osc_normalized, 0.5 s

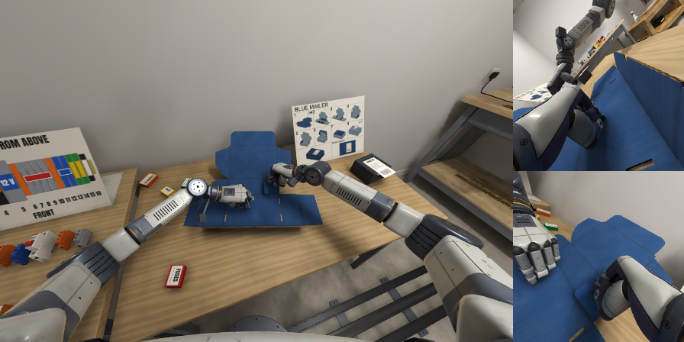R 614 -63 58, 6 38 -92, 78 56 28, 0, tips 21 44 80, 17 50 125, 6 43 74, -10 40 66, -23 38 60. L 527 33 14, 15 -44 -88, -1 89 -45, 0, tips 21 -43 80, 18 -44 123, 6 -43 75, -10 -40 66, -22 -39 59. Base. Head 0 45. Camera 129 0 616, 71 0 -71, 0 -100 0

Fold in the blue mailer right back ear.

[-0.085, -0.096, 0.081, 0.031, -0.038, -0.018, 1.00, 0.000, 0.000, 0.000, 0.004, -0.008, -0.004, 0.000, 0.000, 0.000, 0.000, 0.000, 0.000, 0.000, 0.000, 0.000, 0.000, 0.000, 0.000, 0.000, 0.000, 0.000, 1.00, 0.000, 0.000, 0.000, -0.003, -0.015, 0.007, 0.000, 0.000, 0.000, 0.000, 0.000, 0.000, 0.000, 0.000, 0.000, 0.000, 0.000, 0.000, 0.000, 0.000]
